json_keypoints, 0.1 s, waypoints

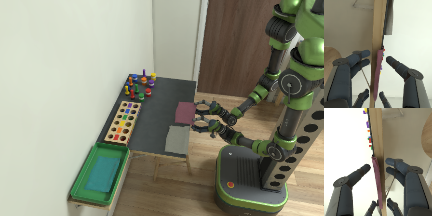R 462 -83 -9, 100 0 0, 0 0 -100, 34, tips 0 -26 145, 12 25 147, -12 25 146. L 460 62 -9, 100 0 0, 0 0 100, 35, tips 0 27 145, 12 -26 146, -12 -26 146. Base. Camera 462 1057 1045, 14 -71 -69, -98 -19 0
{"right": {"points": [341.9, -83.8, -8.9, 461.9, -83.3, 17.8, 461.8, -83.4, -36.2], "thumb": [0.0, -25.9, 145.3], "index": [11.5, 25.1, 146.5], "middle": [-11.5, 25.2, 146.4]}, "left": {"points": [339.9, 62.8, -8.2, 460.0, 62.1, 19.1, 459.9, 62.3, -36.3], "thumb": [0.0, 26.8, 145.1], "index": [11.5, -25.5, 146.4], "middle": [-11.5, -26.1, 146.2]}, "base": [0.0, 0.0, 0.000]}

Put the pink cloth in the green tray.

{"right": {"points": [342.5, -83.8, -5.6, 462.5, -83.4, 17.0, 462.4, -83.4, -28.7], "thumb": [0.0, -20.9, 145.3], "index": [11.5, 20.1, 146.5], "middle": [-11.5, 20.2, 146.4]}, "left": {"points": [340.6, 62.7, -3.7, 461.0, 62.1, 18.0, 460.1, 62.3, -30.3], "thumb": [0.0, 22.8, 145.1], "index": [11.5, -20.5, 146.4], "middle": [-11.5, -22.1, 146.2]}, "base": [0.2, -0.1, 0.000]}
